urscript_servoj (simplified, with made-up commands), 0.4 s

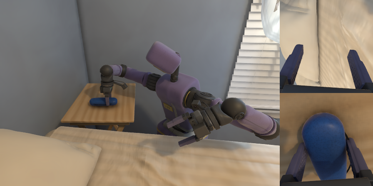R joints 131 76 -87 115 102 -107 81, 368 -270 712, 1 -1 -100, 64 77 0, 57. L joints 123 96 -67 118 -61 64 -110, 406 246 828, 65 -54 -53, -33 42 -84, 68. Torso joints 19. Camera 747 487 1172, -56 -70 -45, -78 63 0
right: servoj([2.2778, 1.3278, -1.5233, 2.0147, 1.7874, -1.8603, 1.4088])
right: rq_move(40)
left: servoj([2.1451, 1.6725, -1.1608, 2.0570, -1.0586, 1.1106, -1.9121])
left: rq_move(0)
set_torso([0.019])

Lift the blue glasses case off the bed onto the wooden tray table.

right: servoj([2.2669, 1.3339, -1.5278, 2.0222, 1.7777, -1.8470, 1.4071])
right: rq_move(73)
